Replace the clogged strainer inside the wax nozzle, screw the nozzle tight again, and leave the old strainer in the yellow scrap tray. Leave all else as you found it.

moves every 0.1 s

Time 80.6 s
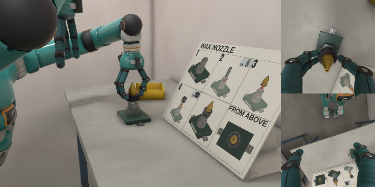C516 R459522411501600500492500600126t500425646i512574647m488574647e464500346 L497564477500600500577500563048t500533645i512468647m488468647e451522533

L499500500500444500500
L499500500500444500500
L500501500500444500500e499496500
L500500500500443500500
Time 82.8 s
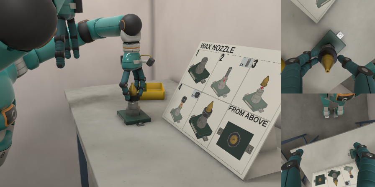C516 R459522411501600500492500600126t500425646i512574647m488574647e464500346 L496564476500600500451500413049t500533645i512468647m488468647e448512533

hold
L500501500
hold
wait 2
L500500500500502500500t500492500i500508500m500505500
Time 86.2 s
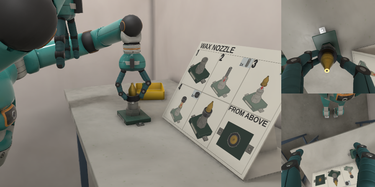C516 R459522411500600500492500600126t500425646i512574647m488574647e464500346 L497564476500600500600500498039t500528645i512470647m488474646e452523533

Li500524493m500517495
hold
hold
hold
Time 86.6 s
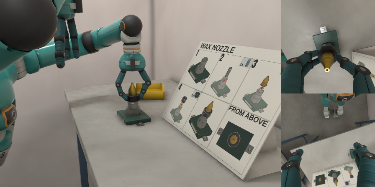C516 R459522411501600500492500600126t500425646i512574647m488574647e464500346 L497564476500600500600500507039t500528645i512470647m488474646e452523533

L500500500500500500500
hold
L500500501
hold
hold
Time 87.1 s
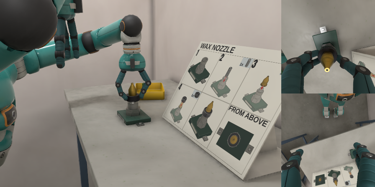C516 R459522411501600500492500600126t500425646i512574647m488574647e464500346 L497564476500600500600500506039t500528645i512470647m488474646e452523533

L500500500500500500500
hold
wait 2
L500500502500500500500t500484495i500515496m500510497
L500500503t500497500i500503500m500502500
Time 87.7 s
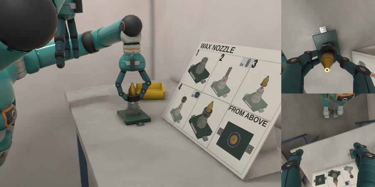C516 R459522411501600500492500600126t500425646i512574647m488574647e464500346 L497564476500600500600500505039t500528645i512470647m488474646e452524533

Lt500501500i500499500m500499500
Lt500502500i500498500m500498500
L500499502t500503500i500497500m500497500
L500497502t500506500i500494500m500493500
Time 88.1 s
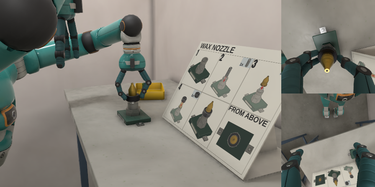C516 R459522411501600500492500600126t500425646i512574647m488574647e464500346 L497564476500600500600500506045t500531645i512468647m488470647e452523533

L500490500t500516500i500486500m500483500
L500483499t500515500m500481499
L500473499m500488500e497479496
L500463500501499500500t500504500m500496500e495468493
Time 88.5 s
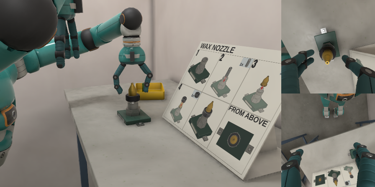C516 R459522412500600500492501600126t500425646i512574647m488574647e464500346 L497557476500600500600500506075t500546645i512455647m488453646e451519532

L498459500501497500500e494467492
L495461500500496500500m500501500e493470493
L488469500500493500500m500501500e489473498
L480478500500490500500
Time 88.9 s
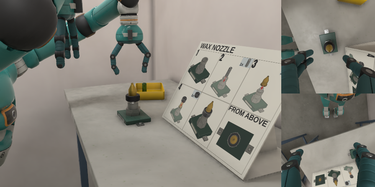C516 R459522411500600500492500600126t500425646i512574647m488574647e464500346 L494540476500600500599500513076t500547646i512454647m488453647e447505529

L477487500500490500500
L478495500500491500500
L487499500500494501500
hold
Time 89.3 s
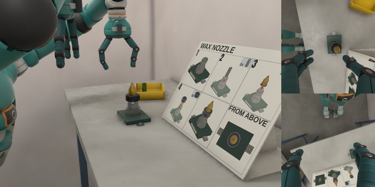C516 R459521412501600500492500600126t500425646i512574647m488574647e464500346 L485537476500600500597500526076t500547646i512454647m488454647e444503533

L500500500
hold
hold
hold
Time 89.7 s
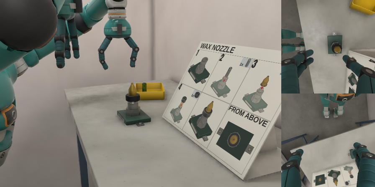C516 R459522411501600500492500600126t500425646i512574647m488574647e464500346 L485537476500600500597500526076t500547646i512454647m488454647e444503533

hold
hold
hold
hold
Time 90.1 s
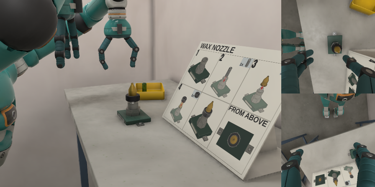C516 R459522411501600500492500600126t500425646i512574647m488574647e464500346 L485537476500600500597500526076t500547646i512454647m488454647e444503533

done
